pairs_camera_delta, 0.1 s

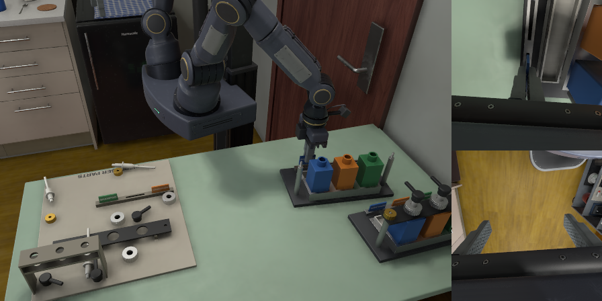R -464 -518 1407, -1 78 62, 47 55 -69, 110. L 240 19 1135, -1 79 61, 15 61 -78, 3. Base. Camera 775, 1 -78 -62

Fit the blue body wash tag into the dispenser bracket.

R: position x=+0 y=+0 z=+0 | L: position x=-2 y=-1 z=+0 grip=-2 | base forward=+0 left=+0 turn_left=+0.0
